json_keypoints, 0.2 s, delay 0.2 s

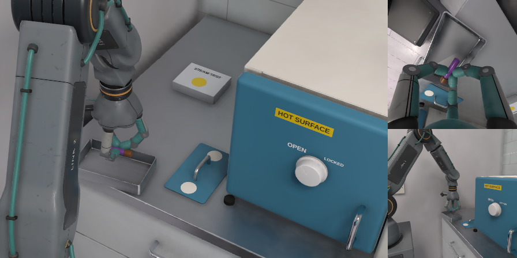R 477 160 48, 2 1 -100, 98 17 2, 7, tips 0 -17 133, 7 5 133, -7 5 133. Camera -284 -407 930, 67 35 -66, 50 -87 4
{"arm": {"points": [474.8, 159.0, 168.3, 463.4, 158.1, 48.1, 489.7, 162.8, 48.5], "thumb": [0.0, -16.9, 132.7], "index": [7.0, 5.0, 133.2], "middle": [-6.8, 5.1, 133.0]}}

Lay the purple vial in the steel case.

{"arm": {"points": [474.1, 162.2, 167.0, 464.1, 159.8, 47.0, 483.8, 163.5, 47.0], "thumb": [0.0, -11.7, 130.0], "index": [2.0, 0.7, 129.3], "middle": [-1.8, 0.8, 129.0]}}
